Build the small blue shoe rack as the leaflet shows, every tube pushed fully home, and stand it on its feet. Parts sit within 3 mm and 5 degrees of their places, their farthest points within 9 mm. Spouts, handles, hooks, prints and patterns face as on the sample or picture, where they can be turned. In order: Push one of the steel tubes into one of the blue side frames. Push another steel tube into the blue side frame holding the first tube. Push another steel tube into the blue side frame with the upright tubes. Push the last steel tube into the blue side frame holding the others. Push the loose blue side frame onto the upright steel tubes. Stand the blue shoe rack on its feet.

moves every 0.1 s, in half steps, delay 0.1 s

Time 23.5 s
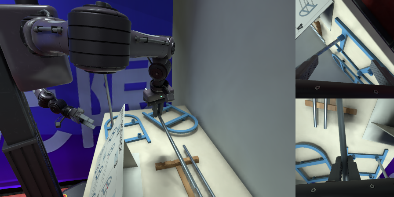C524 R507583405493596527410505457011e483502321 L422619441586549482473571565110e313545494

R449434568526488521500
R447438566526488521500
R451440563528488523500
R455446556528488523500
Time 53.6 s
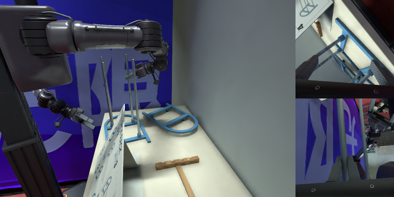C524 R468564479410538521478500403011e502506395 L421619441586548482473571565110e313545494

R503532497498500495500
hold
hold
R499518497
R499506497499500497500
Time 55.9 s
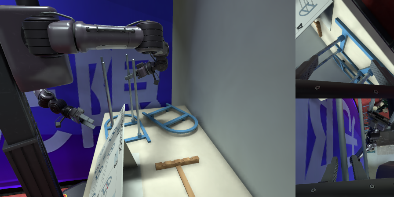C524 R468564478410537520478500403028e502507394 L422619442586549482473571565110e313545494

R564500490496512499500
R560514493490522498500
R548524497486530497500
R535530503484534496500
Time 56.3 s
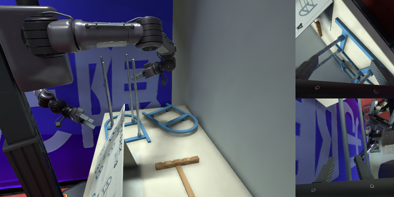C524 R481565477412539527469496405044e502504394 L422619442586549482473571565110e313545494

R526534504484534496500
R526534505484534496500e502534456
R526534505486534497500
R526534504486534497500
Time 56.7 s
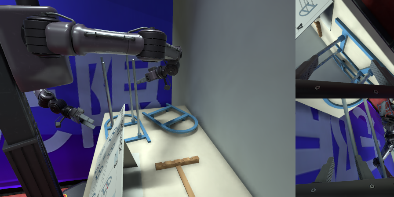C524 R488572478422545543446486417044e503513384 L422619441586549482473571565110e313545494

R529534502484534496500
R532534501484534496500
R532534501484534496500
R532534501484532496500
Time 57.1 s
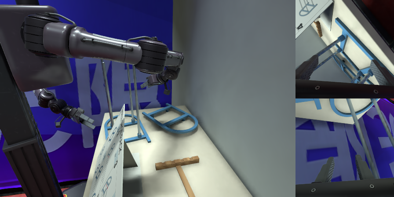C524 R495580479436553556426479436044e503519375 L422619441586549482473571565110e313545494

R532534499486532497500
R533536497486534497500
R536536496484534496500
R536534496484534498500
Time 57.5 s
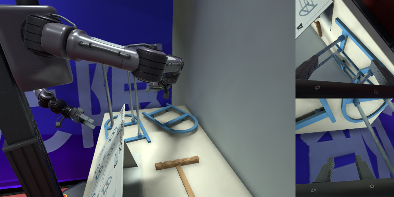C524 R502588479453561564412475459044e501524369 L422619442586549482473571565110e313545494

R537534497484534496500
R536536496484534496500
R534534496486534497500
R534534494484534496500
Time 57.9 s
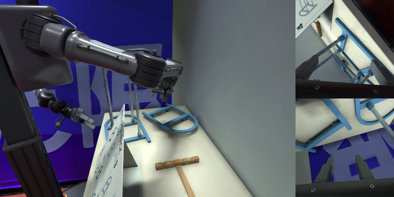C524 R511596479471570565405473486044e500527367 L422619442586549482473571565110e313545494

R534532494484532496500
R534530494484532496500e500502511
R534530494484534496500
R533528493484534496500
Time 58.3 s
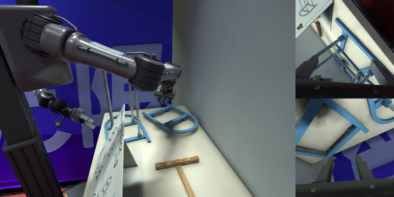C524 R519604477489578562404475514044e499529368 L422619441586549482473571565110e313545494

R531528492484534498500
R531526492484532496500
R529524492484532496500
R527522491484534498500
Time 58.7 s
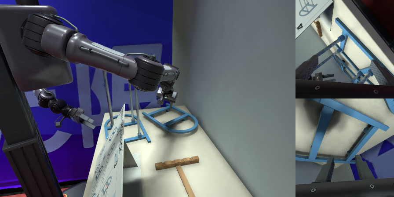C524 R526610476506585552411481541044e499530371 L422619442586549482473571565110e313545494

R527520491484534498500
R525518490482532496500
R523518489482532496500
R523520489484532498500
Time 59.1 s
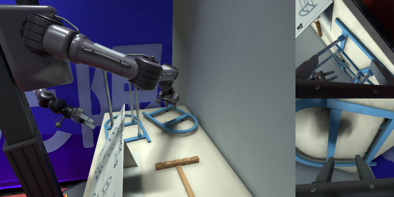C524 R533615474519591538424489564044e498532379 L422619442586549482473571565110e313545494

R524530492484530498500
R523538496486526497500
R515546499493516497500
R508544501e485510533
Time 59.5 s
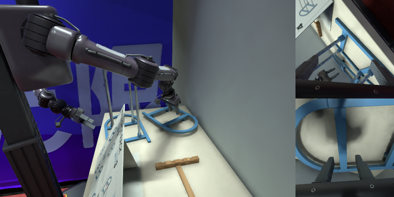C524 R538622473527594522440499580044e495534390 L422619442586549482473571565110e313545494

R503526499
R501506498
hold
hold
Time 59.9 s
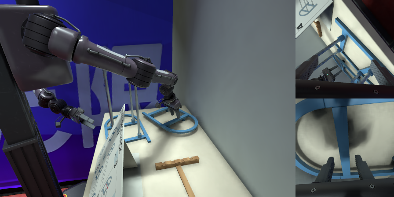C524 R540628473528594520442500582044e493535394 L422619442586549482473571565110e313545494

hold
hold
R498498499
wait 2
R500514500
R501528503
R503534503
